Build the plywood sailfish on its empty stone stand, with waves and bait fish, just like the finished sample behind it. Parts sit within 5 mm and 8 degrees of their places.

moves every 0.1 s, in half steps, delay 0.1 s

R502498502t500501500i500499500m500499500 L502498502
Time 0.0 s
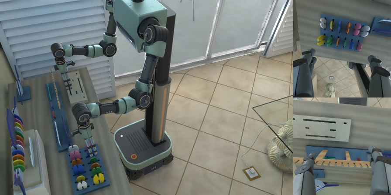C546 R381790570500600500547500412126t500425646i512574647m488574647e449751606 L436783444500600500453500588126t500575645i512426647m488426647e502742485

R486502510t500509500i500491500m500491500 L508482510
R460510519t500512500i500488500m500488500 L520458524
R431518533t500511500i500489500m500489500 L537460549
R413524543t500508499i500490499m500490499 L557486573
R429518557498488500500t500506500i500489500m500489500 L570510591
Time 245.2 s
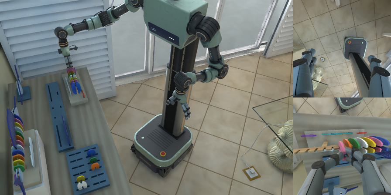C546 R379793608509598480539478410000t500496644i512513647m488513647e445728654 L557788507500600500428500570126t500575645i512426647m488426647e618750554

R502524502
hold
hold
hold
Rt500494501i500502499m500503499
Rt500490501i500504498m500504498
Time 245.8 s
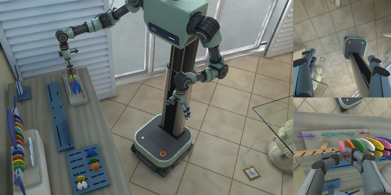C546 R379797608509598480539479410000t500496644i512513647m488513647e446729653 L557788507500600500428500570126t500575645i512426647m488426647e618750554

Rt500487502i500505498m500506498
Rt500492501i500503499m500503499
Rt500499501i500500501m500500501
Rt500503500i500498501m500498501
hold
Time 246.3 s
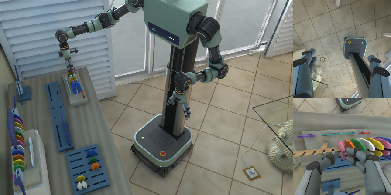C546 R379797608509598480539479410015t500485646i512517646m488517646e446729653 L557788507500600500428500570126t500575645i512426647m488426647e618750554

Rm500498500
hold
hold
R504474498t500496500m500500501
R502450496500502500500t500495500i500501500m500502500
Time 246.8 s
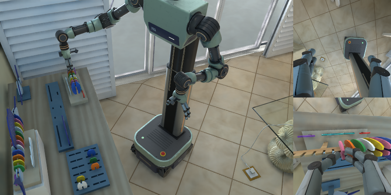C546 R379796608509598480539479410011t500487646i512515646m488515646e446728653 L557788507500600500428500570126t500575645i512426647m488426647e618750554

R498426490500516500500
R492426482500532500500m500501500
R485456468500550500500i500501500
R479500460500562500500
R477526454500570500500
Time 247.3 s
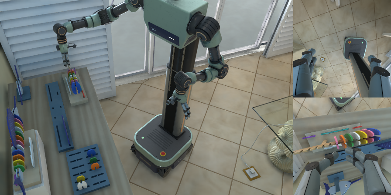C546 R377783603503598479514479403017t500483646i512516646m488517647e444726653 L558788507500600500428500570126t500575645i512426647m488426647e618750554

R477532456502570500500
R479528460500562500500
R485522470500550502500
R492510484500530502500
R500502494
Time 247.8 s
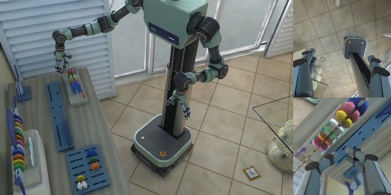C546 R370791593493598481463479409017t500482646i512516646m488516647e445731643 L557788506500600500428500570126t500575645i512426647m488426647e618750554

hold
R502498500500500500500
hold
hold
B503501506
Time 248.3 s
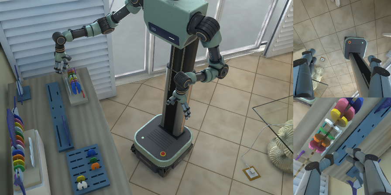C546 R370791593492598481461479410017t500482646i512516646m488516647e445731642 L557788507500600500428500570126t500575645i512426647m488426647e618750554

B508503516
B514505529
B519508541
B525510551
B529513561
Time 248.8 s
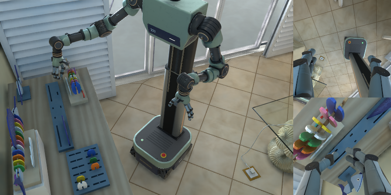C546 R369791570494598480470479407017t500482646i512516646m488516647e437731622 L563788502500600500422500563126t500575645i512426647m488426647e620750553

B532514568
B536516576
B538517580
B539518583
B538518584
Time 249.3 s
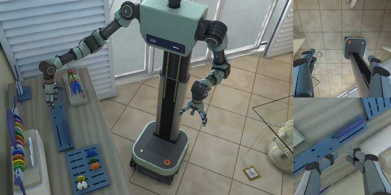C546 R377791505499598479494479402017t500482646i512516646m488516647e430731571 L582788488500600500409500541126t500575645i512426647m488426647e624750553

B538517582
B537517579
B534516574
B530514566
B526511556
